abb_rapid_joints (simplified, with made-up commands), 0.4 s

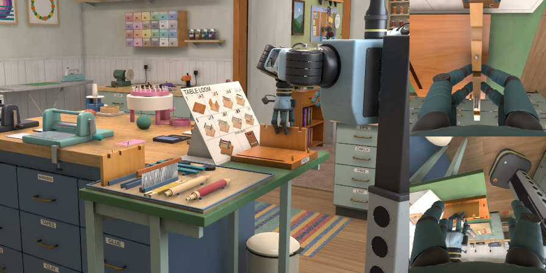R joints -59 135 43 74 -32 77 -9, 521 -262 190, -14 46 -88, -95 -30 0, 112, tips 19 -66 131, 19 66 131, -19 66 131, -19 -66 131. L joints 93 -13 -113 38 -68 80 -13, 545 -54 94, -3 2 -100, 48 -88 -4, 4, tips 19 9 129, 19 -11 130, -19 -11 130, -19 10 130. Torso joints 736. Base. Camera -1029 1111 435, 87 -46 -18, -46 -89 0
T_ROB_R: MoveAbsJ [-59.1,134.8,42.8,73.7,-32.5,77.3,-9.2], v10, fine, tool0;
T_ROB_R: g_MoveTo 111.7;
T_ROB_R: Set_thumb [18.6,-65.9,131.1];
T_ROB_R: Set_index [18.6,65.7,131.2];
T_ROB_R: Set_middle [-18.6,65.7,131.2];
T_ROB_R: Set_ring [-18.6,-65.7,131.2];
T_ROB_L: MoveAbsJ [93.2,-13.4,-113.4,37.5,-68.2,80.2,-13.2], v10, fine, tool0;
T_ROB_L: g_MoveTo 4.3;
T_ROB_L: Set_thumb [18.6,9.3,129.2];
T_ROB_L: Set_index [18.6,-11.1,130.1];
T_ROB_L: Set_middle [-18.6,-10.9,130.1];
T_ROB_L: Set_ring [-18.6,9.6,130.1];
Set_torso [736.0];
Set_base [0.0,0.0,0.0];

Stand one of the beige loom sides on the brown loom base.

T_ROB_R: MoveAbsJ [-59.5,135.2,42.9,72.9,-32.2,77.6,-9.4], v10, fine, tool0;
T_ROB_R: Set_thumb [18.6,-65.8,131.2];
T_ROB_L: MoveAbsJ [90.8,-14.5,-114.1,35.0,-68.7,79.1,-14.3], v30, fine, tool0;
T_ROB_L: g_MoveTo 0.0;
T_ROB_L: Set_thumb [18.6,-22.7,107.2];
T_ROB_L: Set_index [18.6,35.8,81.7];
T_ROB_L: Set_middle [-18.6,36.0,81.6];
T_ROB_L: Set_ring [-18.6,-36.1,83.2];
Set_base [-0.1,0.0,0.0];
